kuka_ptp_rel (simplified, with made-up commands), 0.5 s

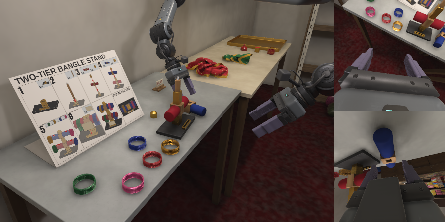R joints 58 39 -94 87 -50 10 -159, 398 -99 77, -21 55 -81, -94 -35 0, 72. L joints -21 61 -4 113 -34 -8 -133, 431 321 162, 56 -45 -69, -64 -77 -1, 88. Torso joints 577. Base. Camera 960 745 532, -42 -77 -47, -88 48 1

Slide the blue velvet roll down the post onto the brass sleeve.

R: PTP_REL {A1 -2.81, A2 -3.87, A3 -1.72, A4 -6.71, A5 3.04, A6 0.62, A7 -3.07}
